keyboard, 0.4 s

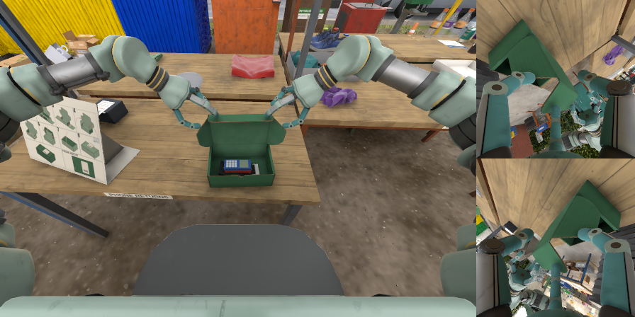R 126 338 473, -62 77 13, 5 21 -98, 80, tips 0 -48 147, 42 25 147, -42 24 147. L -105 335 466, 61 77 17, -1 -20 98, 77, tips 0 48 147, 37 -24 146, -42 -24 147. Base. Head 0 50. Camera 1378, 0 77 64, 100 0 0

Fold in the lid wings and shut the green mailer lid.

R> a15 f15 s15 x1 L> d14 f15 s14 z3 index 1 0 0
